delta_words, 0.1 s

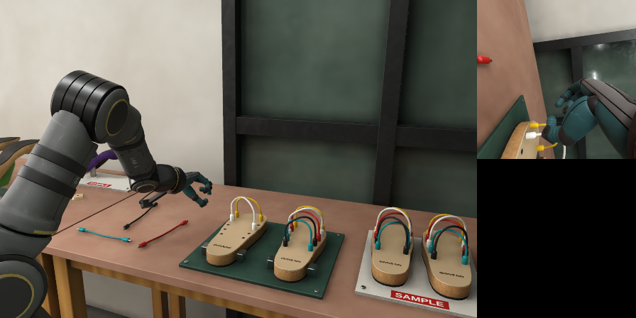R -76 357 951, 66 73 17, 19 -37 91, 10, tips 14 23 91, 14 56 92, 5 36 62. Base. Camera 454, 0 26 97, 100 1 0

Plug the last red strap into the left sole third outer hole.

R left 11 down 7 away 4 tipaway 10 cw 8 tipleft 7 open 1t500500500i500500500m500500500 B500500500
